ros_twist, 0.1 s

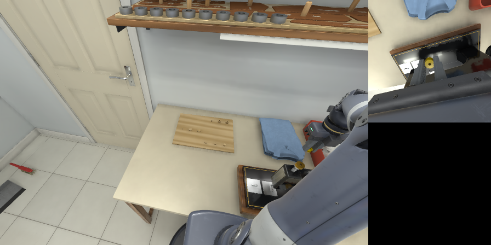R 428 -246 260, 0 0 -100, 4 -100 0, 19. Base. Camera 18 168 766, 65 13 -74, 20 -98 0

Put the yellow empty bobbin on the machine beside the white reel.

twist: {linear: {x: -0.087, y: -0.197, z: 0.106}, angular: {x: 0.00, y: 0.00, z: 0.00}}
gripper: {position: 0.016}
cmd_vel: {linear: {x: 0.000, y: 0.000}, angular: {z: 0.00}}
